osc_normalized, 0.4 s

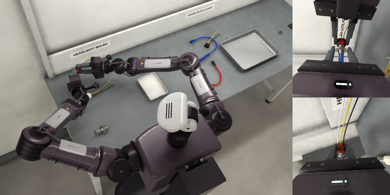R 659 200 1001, 42 88 -21, -25 -11 -96, 29. L 635 228 1004, 95 -15 -27, -29 -9 -95, 41. Base. Camera -194 342 2110, 43 -30 -85, -43 -90 10

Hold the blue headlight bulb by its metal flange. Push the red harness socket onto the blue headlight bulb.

[-0.007, -0.003, -0.014, 0.005, 0.028, 0.000, 0.75, 0.003, -0.005, 0.013, 0.000, 0.000, 0.000, 0.51, 0.000, 0.000, 0.000]
